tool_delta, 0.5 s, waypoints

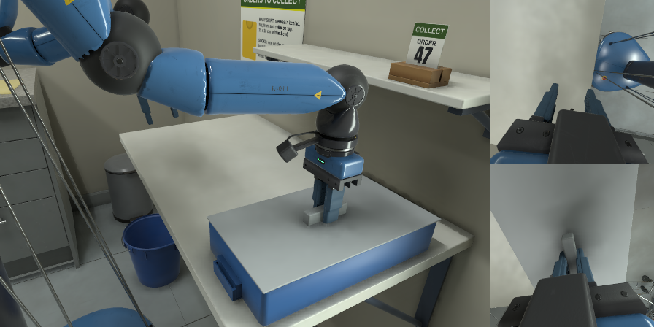R 150 349 518, 0 100 0, 47 0 -88, 18. L -194 253 773, 22 97 -12, -90 16 -39, 50. Base. Camera 1257, 1 44 90, 100 -1 0

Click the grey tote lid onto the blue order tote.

R501499501500501500490 L500500500 B500500500
